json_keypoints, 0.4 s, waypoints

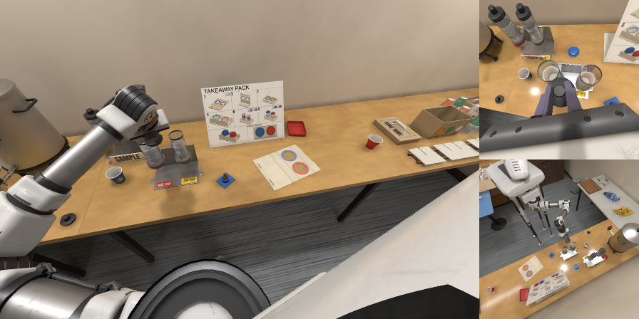R 788 15 309, 61 5 -79, 6 -100 -1, 22. Base. Camera 240 -35 703, 60 -30 -74, -45 -89 0
{"arm": {"points": [714.4, 9.6, 403.4, 786.4, 36.2, 308.7, 789.1, -6.0, 308.4]}, "base": [0.0, 0.0, 0.000]}

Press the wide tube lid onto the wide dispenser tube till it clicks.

{"arm": {"points": [769.5, 37.7, 399.3, 836.9, 58.3, 301.0, 839.2, 27.5, 300.9]}, "base": [0.1, 0.2, 0.000]}
